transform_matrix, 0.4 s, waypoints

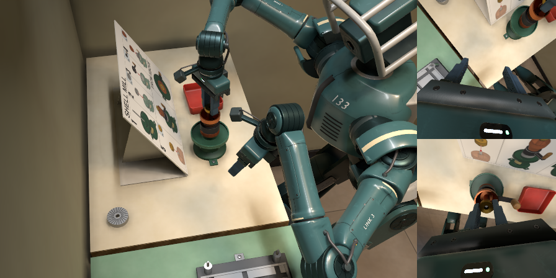R 410 -103 990, 0 1 -100, 42 -91 0, 27. L 368 128 1027, 28 -31 -91, -73 -68 0, 78. Base. Camera 581 836 1894, -12 -67 -73, -99 17 0
right matrix: 0.905 0.424 0.003 0.410 0.424 -0.905 0.007 -0.103 0.006 -0.005 -1.000 0.990; gripper: 0.027
left matrix: 0.617 -0.735 0.282 0.368 -0.668 -0.679 -0.306 0.128 0.416 0.000 -0.909 1.027; gripper: 0.078
base: 0.000 0.000 0.000

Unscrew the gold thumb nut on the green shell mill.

right matrix: 0.263 0.965 0.003 0.411 0.965 -0.263 0.004 -0.103 0.005 0.002 -1.000 0.990; gripper: 0.014
left matrix: 0.617 -0.735 0.282 0.369 -0.668 -0.679 -0.306 0.128 0.416 0.001 -0.909 1.027
